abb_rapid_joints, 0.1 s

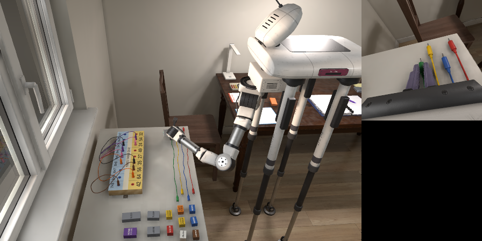R joints -62 45 100 109 -82 -59 -130, 646 -227 775, 0 -79 -61, -100 0 -1, 11. Torso joints 674. Base. Camera 735 1275 1907, -8 -82 -56, -100 8 2
MoveAbsJ [-61.9,44.9,100.0,109.1,-82.2,-58.5,-129.6], vmax, fine, tool0;
g_MoveTo 11.0;
Set_torso [673.6];
Set_base [0.0,0.0,0.0];

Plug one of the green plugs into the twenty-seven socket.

MoveAbsJ [-60.5,46.3,97.9,109.8,-83.4,-60.3,-130.4], vmax, fine, tool0;
g_MoveTo 0.0;
